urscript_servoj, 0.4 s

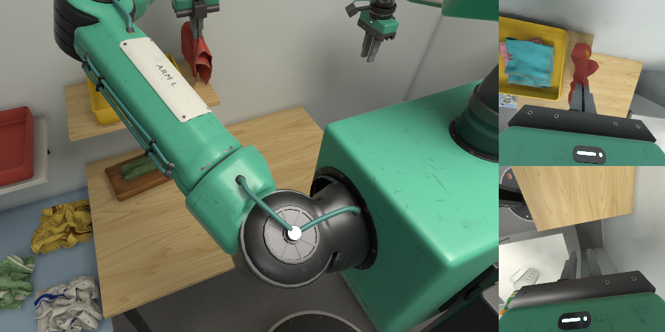R joints 101 54 -96 98 96 -92 -47, 608 -325 410, 1 -1 -100, 100 0 1, 21. L joints 114 22 -112 68 106 -77 42, 765 153 495, 23 0 -97, 0 -100 0, 2. Torso joints 903. Base. Camera -93 360 921, 62 -26 -74, -39 -92 1
servoj([1.7547, 0.9430, -1.6747, 1.7024, 1.6699, -1.5982, -0.8121]) # right
rq_move(207) # right
servoj([1.9913, 0.3831, -1.9623, 1.1865, 1.8517, -1.3408, 0.7360]) # left
rq_move(250) # left
set_torso([0.903])
set_base([0.000, 0.000, 0.0000])

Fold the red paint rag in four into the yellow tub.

servoj([1.7554, 0.9424, -1.6744, 1.7015, 1.6703, -1.5990, -0.8126]) # right
servoj([2.0443, 0.4568, -2.0027, 1.4034, 1.7051, -1.1839, 0.9076]) # left
rq_move(255) # left
set_base([0.000, 0.000, -0.0003])
